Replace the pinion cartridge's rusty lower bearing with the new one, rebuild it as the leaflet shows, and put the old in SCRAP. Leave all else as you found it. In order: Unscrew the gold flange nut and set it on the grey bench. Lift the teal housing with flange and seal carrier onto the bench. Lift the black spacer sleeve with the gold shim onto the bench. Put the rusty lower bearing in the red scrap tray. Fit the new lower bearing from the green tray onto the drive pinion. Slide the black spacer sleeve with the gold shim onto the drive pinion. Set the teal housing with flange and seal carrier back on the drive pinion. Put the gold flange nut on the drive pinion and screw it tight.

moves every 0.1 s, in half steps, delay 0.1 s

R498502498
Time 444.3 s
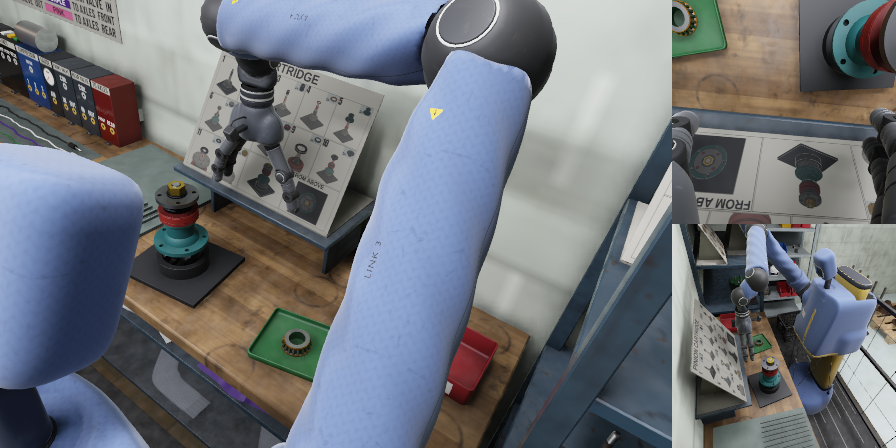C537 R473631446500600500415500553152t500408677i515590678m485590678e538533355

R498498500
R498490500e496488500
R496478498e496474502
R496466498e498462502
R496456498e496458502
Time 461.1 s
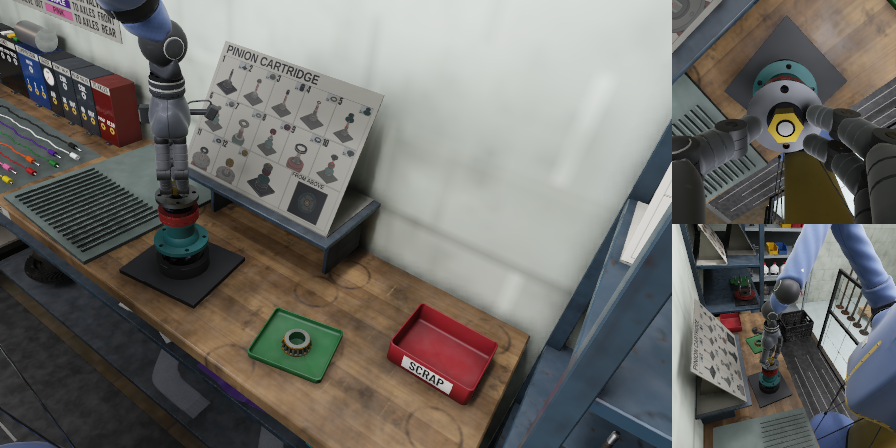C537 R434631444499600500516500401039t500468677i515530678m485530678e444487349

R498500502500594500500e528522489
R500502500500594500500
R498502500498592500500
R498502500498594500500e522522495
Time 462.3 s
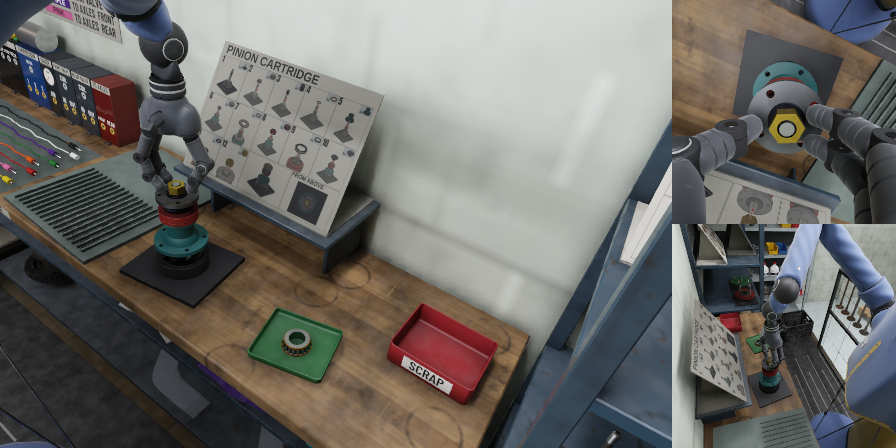C537 R434631444500600500405500532039t500468677i515530678m485530678e460502345

R496502500500594498500e516520495
R496502500498594498500
R494500500498594500500e516520497
R496502500500592500500
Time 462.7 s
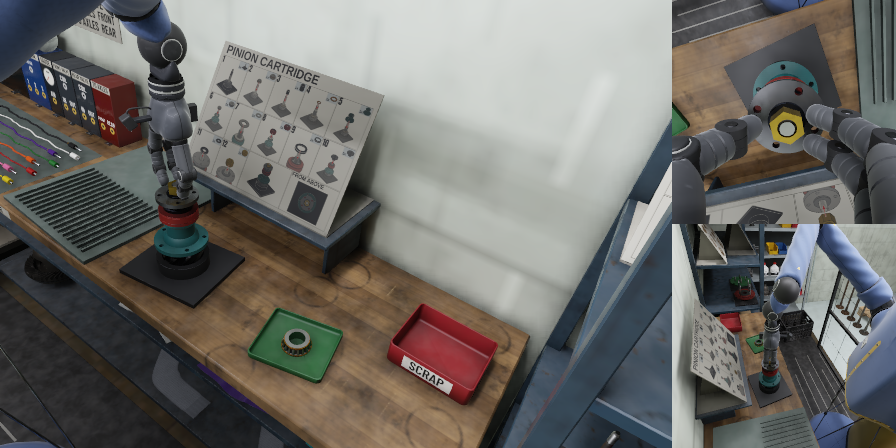C537 R434631443500600500447500585039t500468677i515530678m485530678e463506345

R496502500500578500500
R494502500500560500500t500504500i500496500m500496500e508512498
R496500502498536500500t500512500i500488500m500489500
R496500502500516500500t500512500m500489500
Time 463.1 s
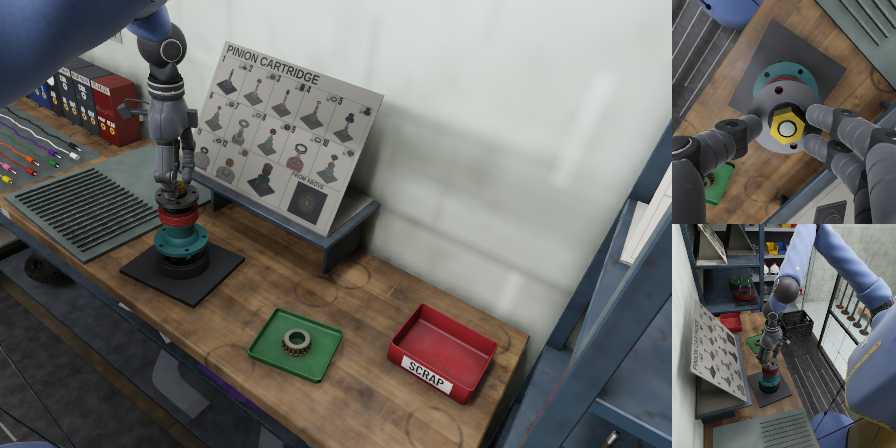C537 R434631443500600500505500600035t500470677i515528678m485528678e466510345

Rt500508497i500494498m500494498
Rt500517492i500487494m500487494
Rt500529484i500477489m500477489
Rt500531483i500476489m500474489
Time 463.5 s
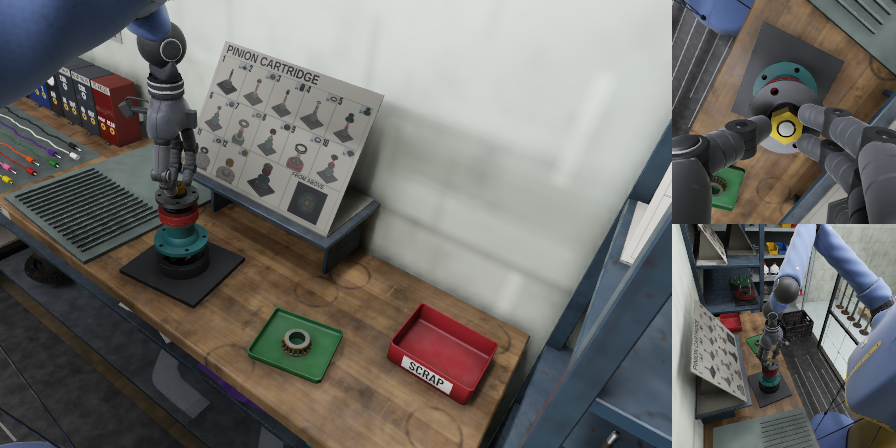C537 R434631443500600500509500600022t500478676i515522678m485523678e467511344

R498500502498496500500t500531484i500475490m500473489
R498500502500476500500t500528487i500477492m500475491
R498498502500454498500t500526488i500479492m500477491
R498498502500430498500i500480493m500478492e486478499
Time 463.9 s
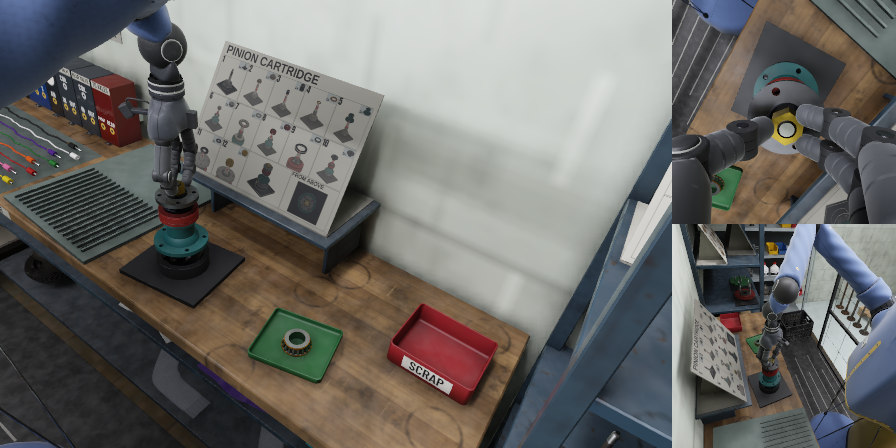C537 R434631443500600500497500600019t500479675i515520677m485522677e466510344

R500500502500414500500t500525489
R500500502500408500500t500524489i500481493m500479492e482474497
R500500502500406500500i500482493
R498500502500406500500e478472499
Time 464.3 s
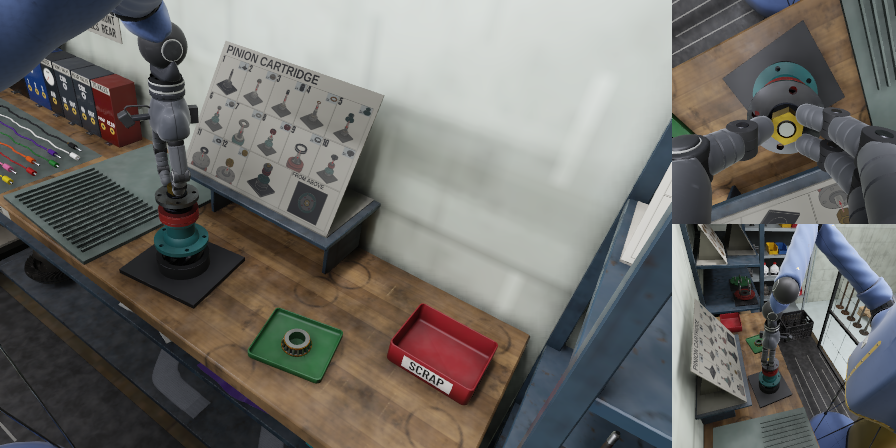C537 R434631443500600500447500585020t500479675i515520677m485522677e464507345

R498500502500406500500
R498500502500406500500
R498498502500406500500t500523490e480474501
R498498502502404500500
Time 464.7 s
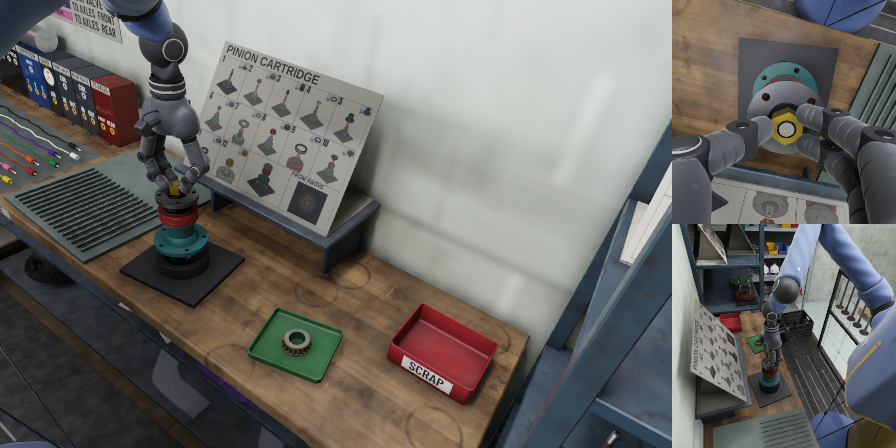C537 R434631444500600500405500532020t500479675i515520677m485522677e460502345

R496500502502406500500e476472501
R496498502500406500500
R496498502500406500500
R496498502502406500500e476476501
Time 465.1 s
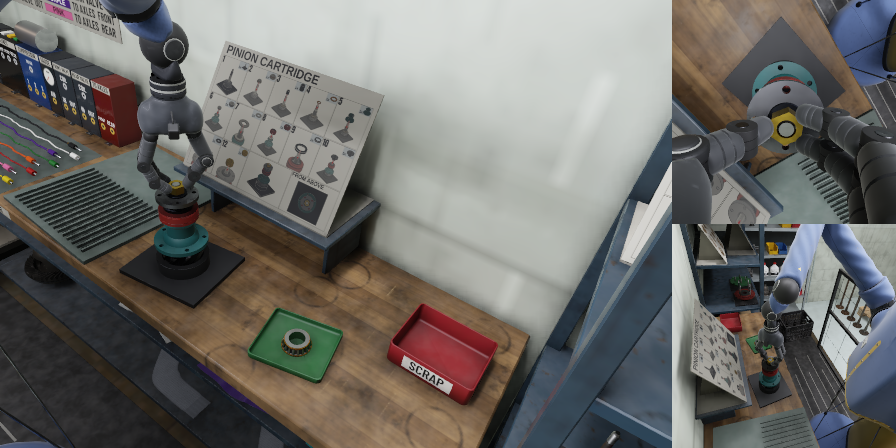C537 R434631444500600500407500464020t500479675i515520677m485522677e455496347

R496498502502404500500
R496498502500406500500
R496498502500406500500e472476503
R496498500500406500500
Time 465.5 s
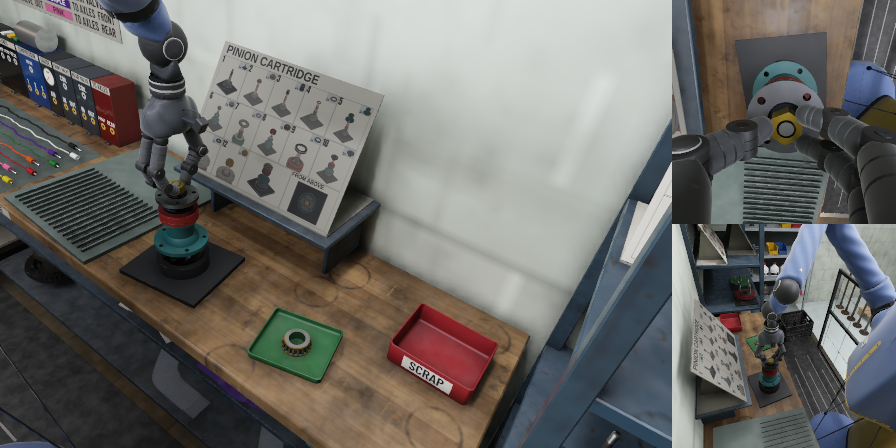C537 R434631444500600500459500409020t500479675i515520677m485522677e448491348

R496498500500406500500
R496498500500406500500e472474503
R496498500502406500500
R496498500500406500500e470474503
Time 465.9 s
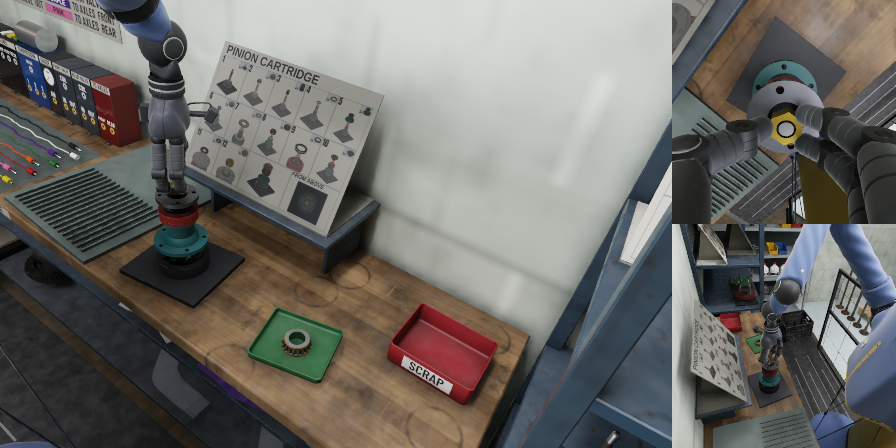C537 R434631444500600500518500402020t500479675i515520677m485522677e444487349

R498498500500404500500
R498498500500404500500e468474507
R498498500500406500500
R498498498500406500500
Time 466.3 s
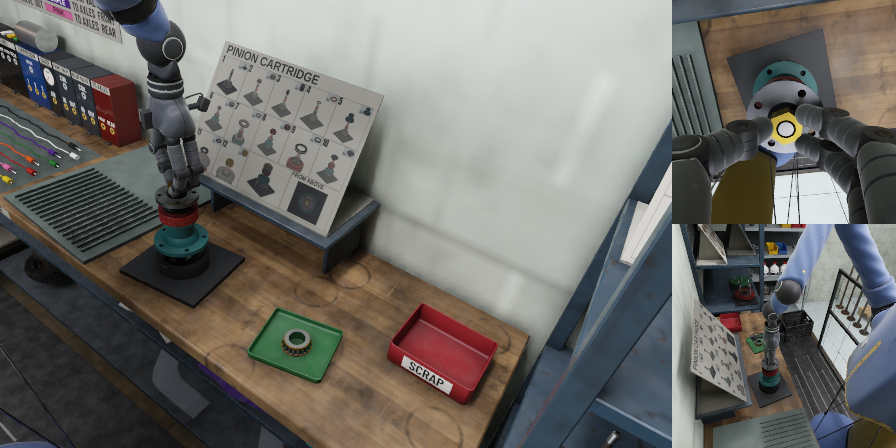C537 R433631444500600500577500436020t500478675i515520677m485522677e438482351

R498498498500406500500e464478506
R498498498500406500500
R498498500500408500500i500484494m500481493
R498498500500422500500e470480507
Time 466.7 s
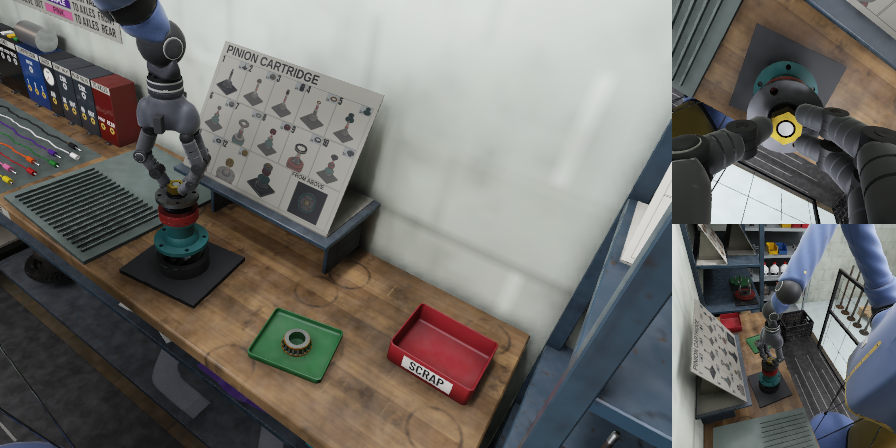C537 R433631444500600500600500499020t500478676i515520677m485522677e431478353

R500498500500440498500t500518493i500487496m500485495
R498498500500466498500t500506498i500496499m500495499
R500498500500494500500t500499500i500501500m500501500
R500498500500524500500t500498500i500502500m500502500
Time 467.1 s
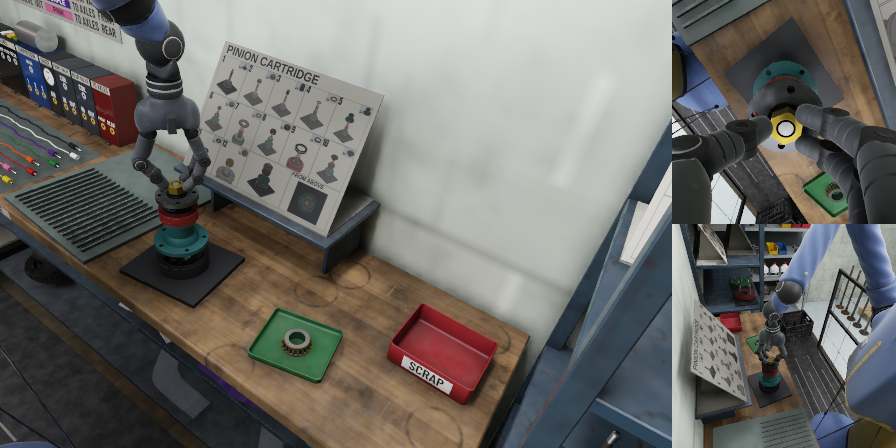C537 R433631444500600500591500542021t500478676i515520678m485522678e426475355

R498500500500548500500t500497499i500503499m500503499
R496500502500572500500t500497499i500504499m500504499e524512489
R496502502500586500500t500494500i500507500m500505500
R496502504498594500500t500495501i500507501m500504501
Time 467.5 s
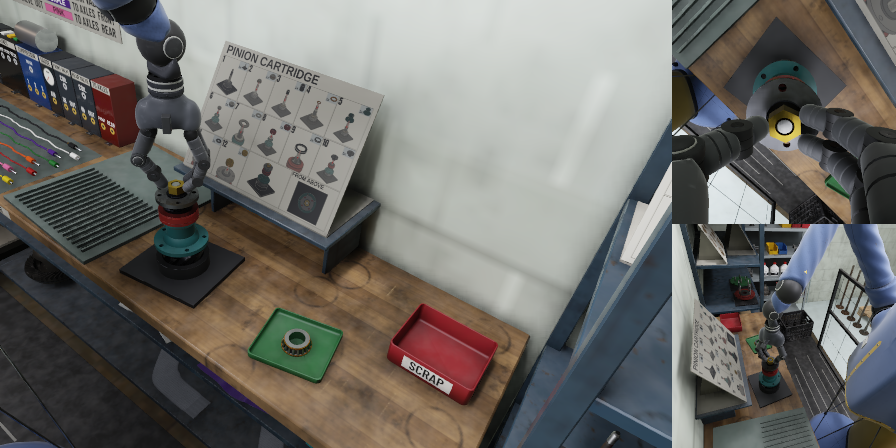C537 R434630443500600500599500513028t500474675i515524677m485525677e430477353

R496502504498596500500m500503501e532520491
R498502504500596498500i500502501
R498502502500594498500
R496504502500594500500e530522491
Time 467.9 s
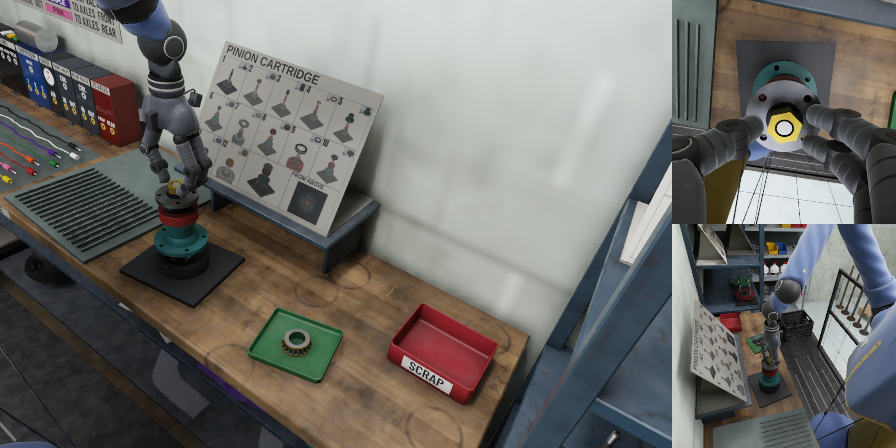C537 R434630444500600500584500446038t500469676i515530678m485529678e437481351

R498502502500594500500t500499500
R498502502498594500500
R498502500498596500500e528522493
R498502502498596500500
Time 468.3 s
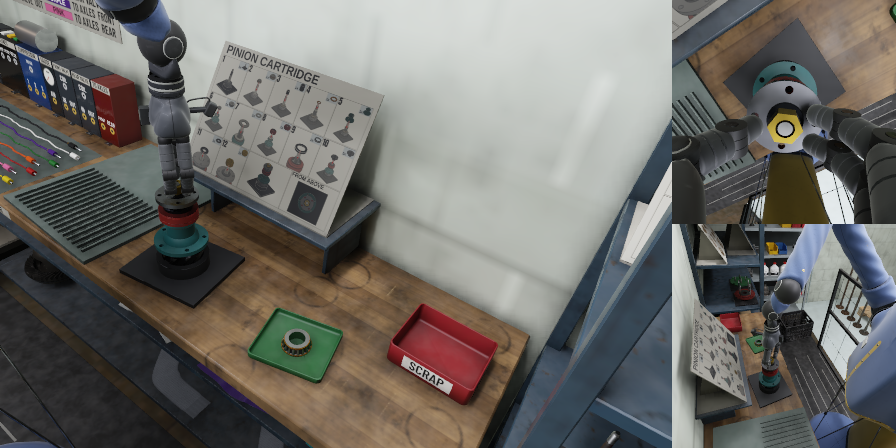C537 R434630444500600500531500405039t500469676i515530678m485529678e443486349

R498502502500594498500
R498502502500594498500e524520491
R498502500500596500500
R498500500498594500500e524520493
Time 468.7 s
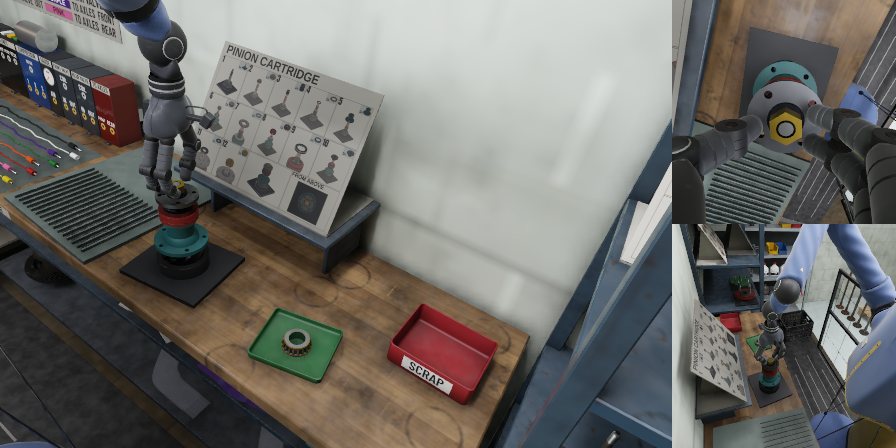C537 R434630444500600500463500407039t500468676i515530678m485529678e449491347

R498502500498594500500
R498502502498596500500e522522495
R498502500500596500500
R498502500500594498500e520522493
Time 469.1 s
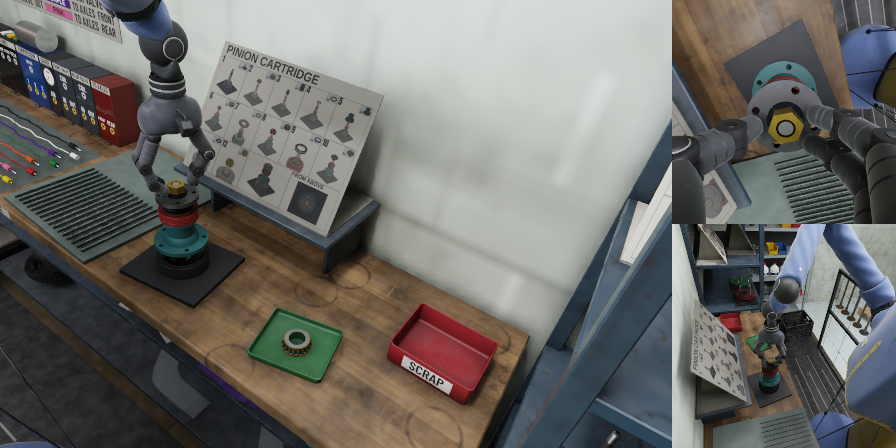C537 R434630444500600500412500453039t500468676i515530678m485529678e454496346

R498502498498594498500
R496502500498594500500e520520497
R496502500500596500500
R496502500500596500500e518520495
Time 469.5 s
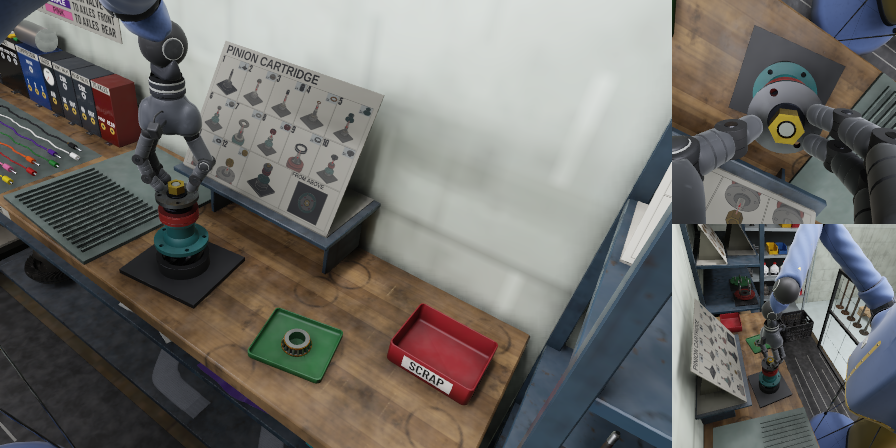C537 R434630444500600500402500520039t500468676i515530678m485529678e459501345

R496504500498594500500
R496502500498594500500
R494502500500594500500e516522495
R496502500500594498500
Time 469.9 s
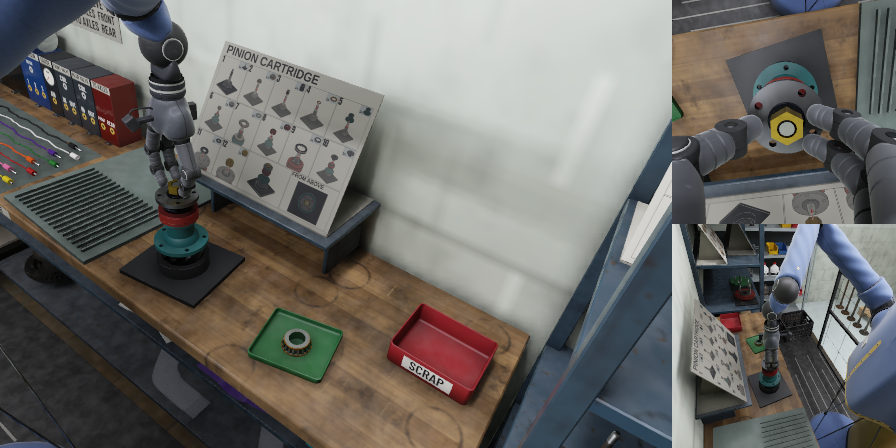C537 R434631443500600500438500578039t500468676i515530678m485529678e463506345

R496500500498592498500
R494502500498580500500e514518497
R496502502500562500500t500504500i500495500m500496500
R496502502500536500500t500511500i500487500m500488500
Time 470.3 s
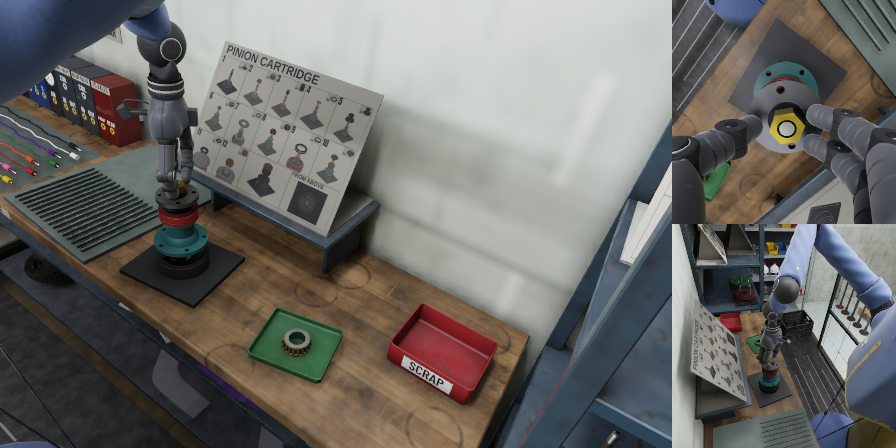C537 R434631443500600500498500600039t500468676i515530678m485529678e466510345

R496502502500514500500t500511500
Rt500502499i500497499m500498499
Rt500507496i500493496m500494496
R496502498500500500500t500518492i500486493m500486494
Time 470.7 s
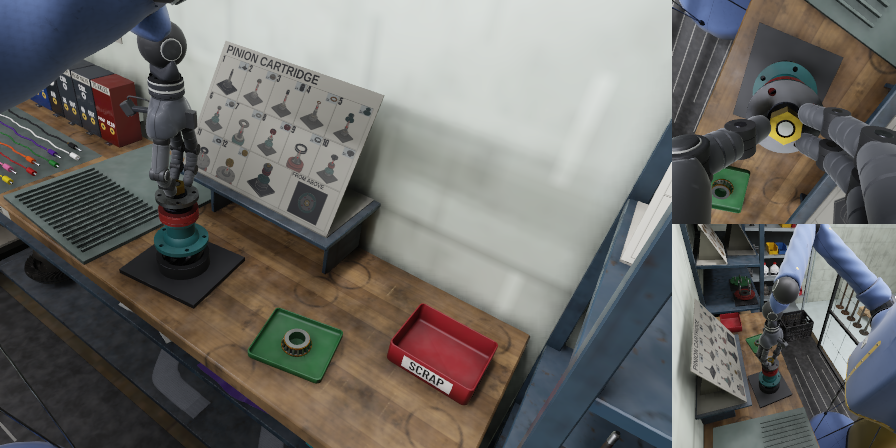C537 R434631443500600500515500599024t500476677i515523679m485523679e467512345

Rt500523490i500481492m500482493
Rt500521491
R498498502500496500500t500522491i500481493m500480493
R498498502500476500500
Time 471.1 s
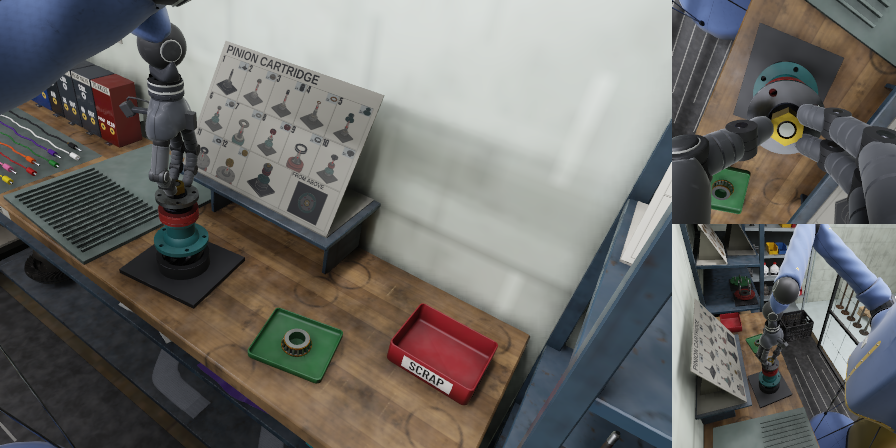C537 R434631443500600500514500599020t500479675i515521677m485522677e467512344

R498498502500454500500e488484501
R498498502500430500500
R498498502500414500500
R498498502500406500500e482474499
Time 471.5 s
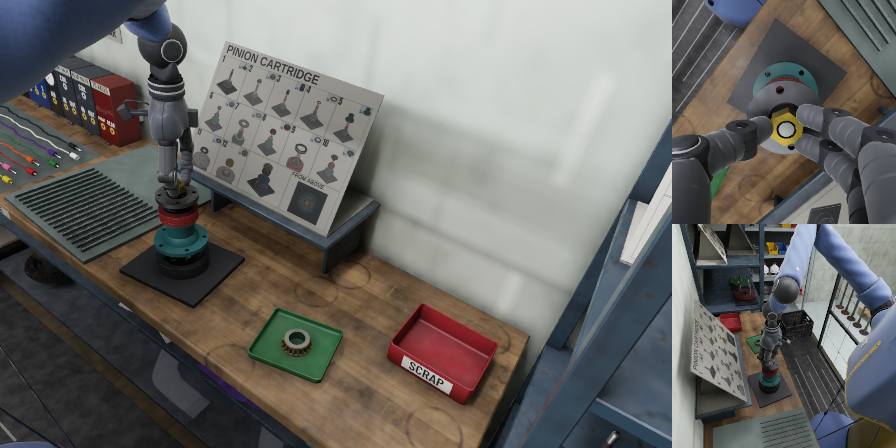C537 R434631443500600500484500599020t500478675i515520677m485522677e466510345

R498498502500404500500
R498498502502404500500e480472499
R498498502502404500500
R498498502500404500500
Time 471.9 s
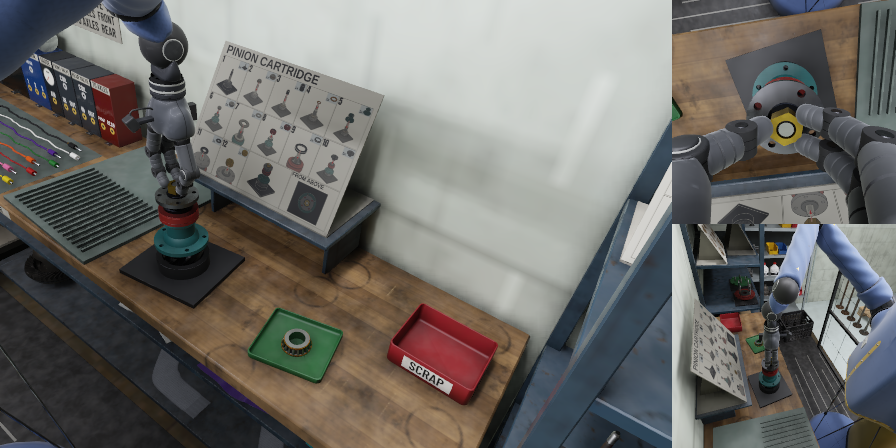C537 R434631443500600500425500566020t500478675i515520677m485522677e462505345

R498498502500404500500e478474501
R498498502500404500500
R498498502502404500500e476474499
R498498502502406500500
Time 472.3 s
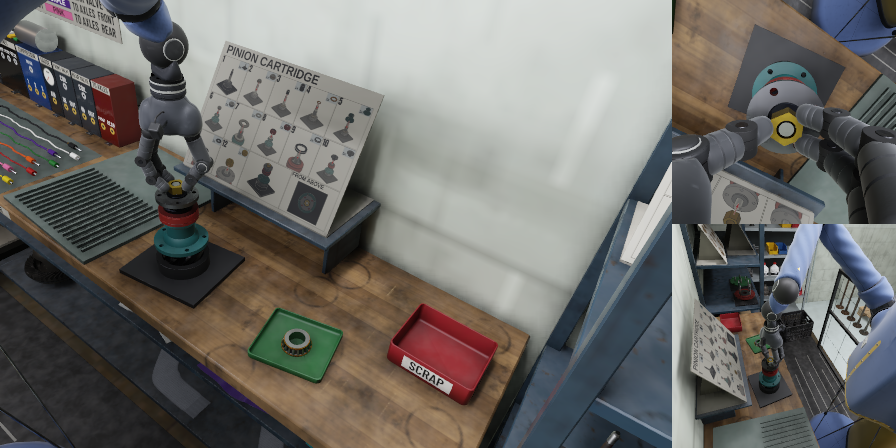C537 R434631444500600500400500501020t500478675i515520677m485522677e458500346

R498498502500406500500
R498498502500404500500e474472505
R496498502500404500500
R496498502502404500500
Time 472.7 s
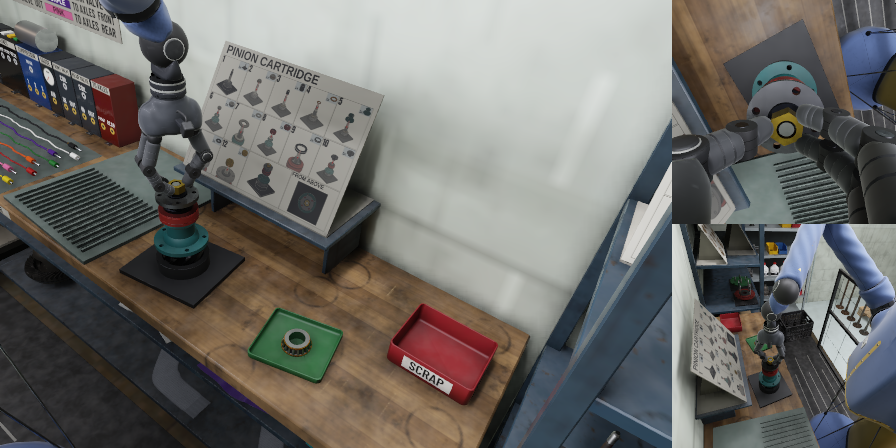C537 R434631444500600500428500430020t500479675i515520677m485522677e452493348

R496498502500406500500e472474501
R496498500500406500500
R496498500500404500500e470472503
R498498500502404500500
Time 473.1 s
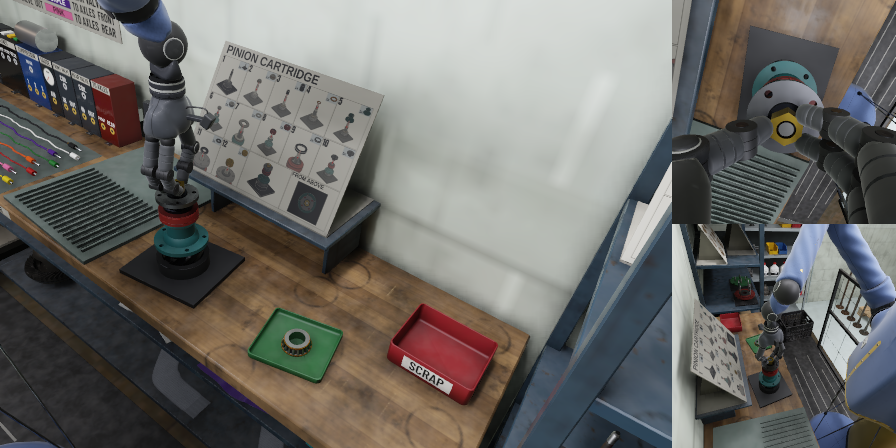C537 R434631444500600500481500402020t500478675i515520677m485521677e447490349

R496498500502404500500t500523490i500483494
R498498500500404500500e468474505
R498498500500404500500
R496496500500404500500
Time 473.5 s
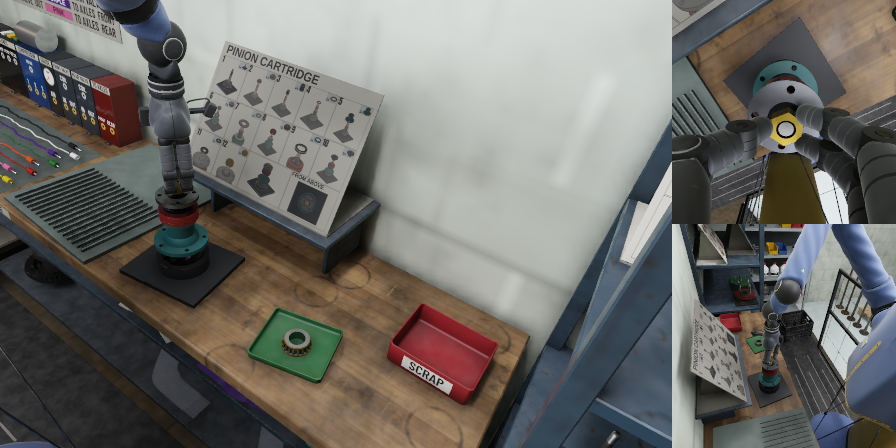C537 R434631444500600500549500413020t500478675i515520677m485521677e442485350

R498496500500406500500e466476506
R498498500500406500500
R498496500502404500500
R498496500502404500500e464476506
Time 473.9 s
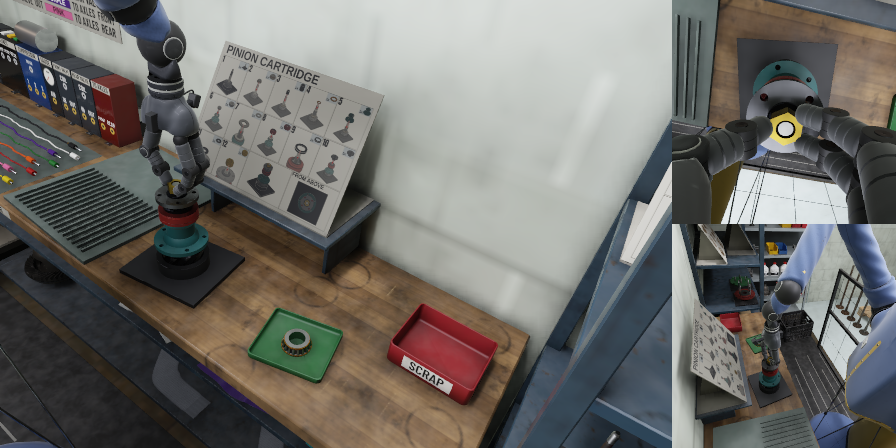C537 R433631444500600500596500472020t500478675i515520677m485521677e434479352

R498496500500406500500
R498496500500420500500
R498496500500438500500t500518493i500488496m500485495
R498496500500466500500t500506498i500496499m500495499
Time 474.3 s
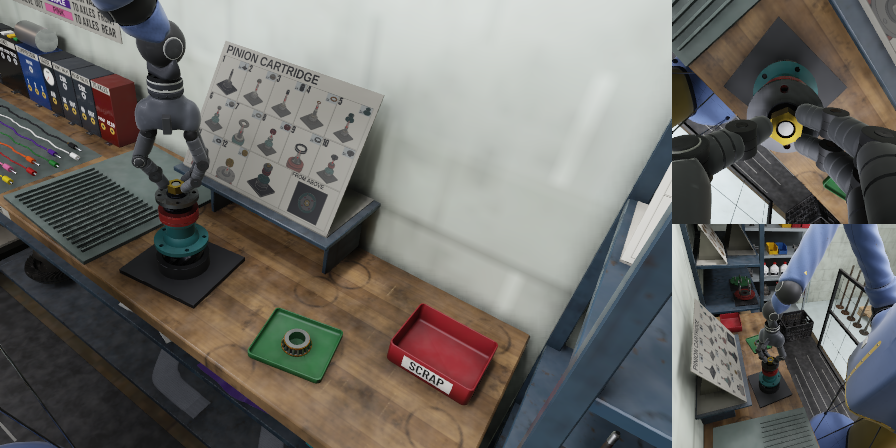C537 R433631444500600500596500529020t500478676i515520677m485521677e429476354

R498498500500494500500t500499500i500501500m500501500
R498498502500524500500t500498500i500502500m500502500
R498498502500548498500t500497500i500503500m500503500e512506493
R498500502500570498500t500497499i500504499m500503499
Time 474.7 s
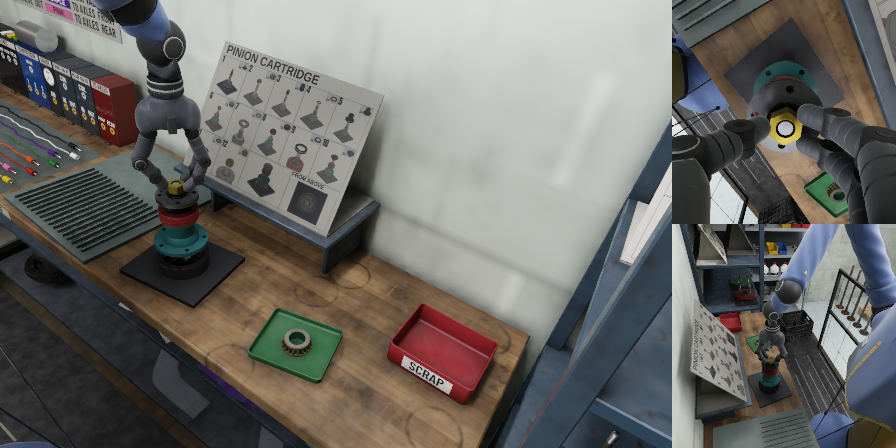C537 R433630444500600500593500536025t500476676i515522678m485523678e428476354

R496502502500586500500t500494500i500508500m500506500e528516491
R496504502500594500500i500506500
R496502504498596500500
R496502504498596500500e530522491
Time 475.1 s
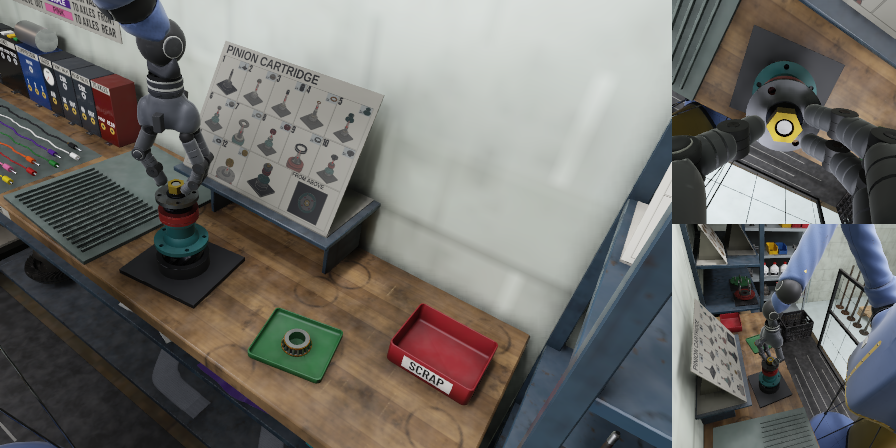C537 R433630444500600500595500470037t500469676i515529678m485529678e436480351

R498502502500594500500
R498502502500594498500e528520489
R498500502500594500500
R496502502498594500500e528520493
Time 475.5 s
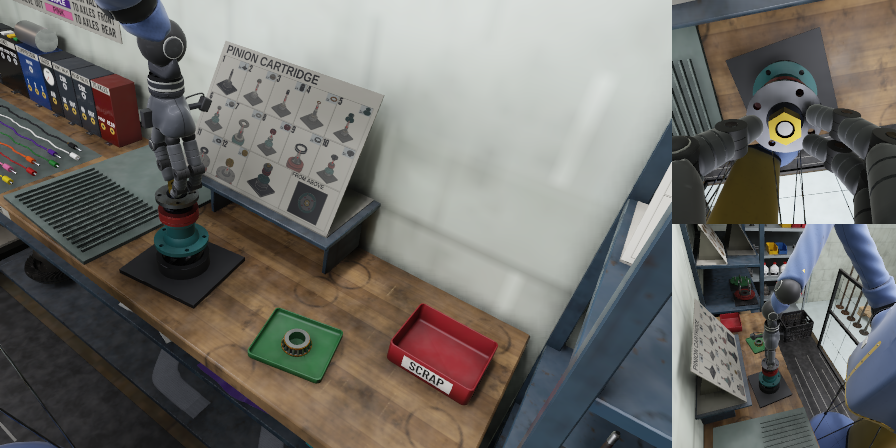C537 R434630444500600500561500421038t500469676i515530678m485529678e440484350

R498502502498594500500
R498502502498594498500e524518495
R498502502500594498500
R498502500500594500500e526520491
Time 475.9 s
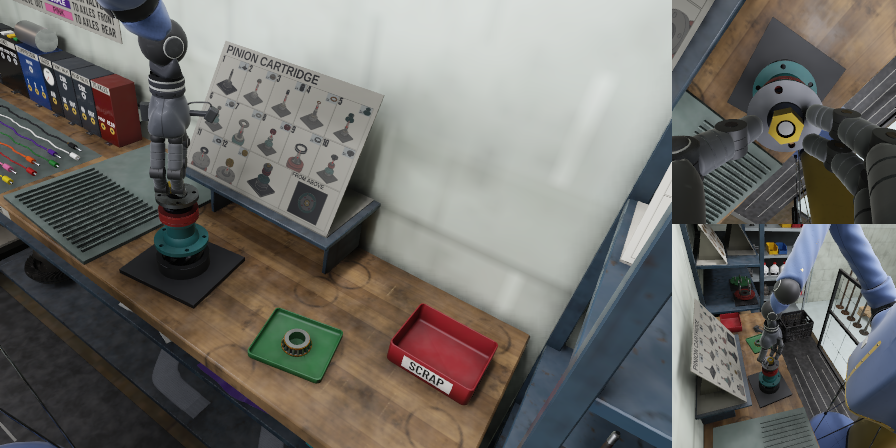C537 R434630444500600500488500401038t500469676i515530678m485529678e448490348

R500502500500594500500
R500500500498596500500
R498502500498596500500e522524493
R498502500500594498500
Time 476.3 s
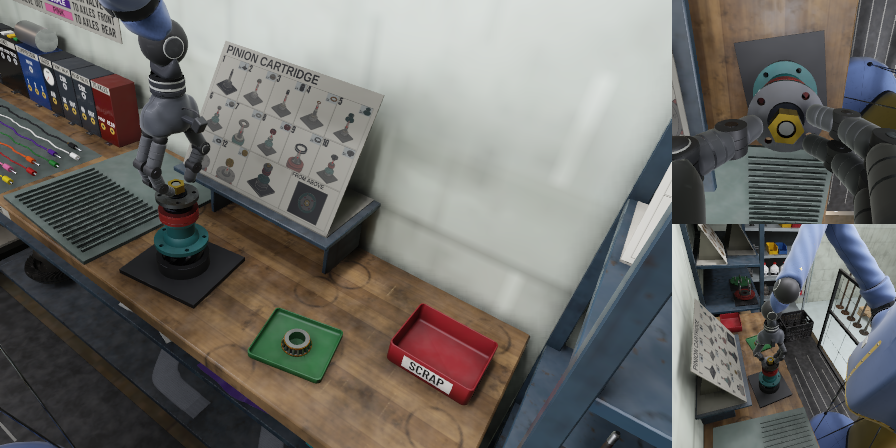C537 R434630444500600500434500425038t500469676i515530678m485529678e452494347

R496502500500594498500e520520493
R496502500500594500500
R498502500498594500500e522522495
R498502500498594500500
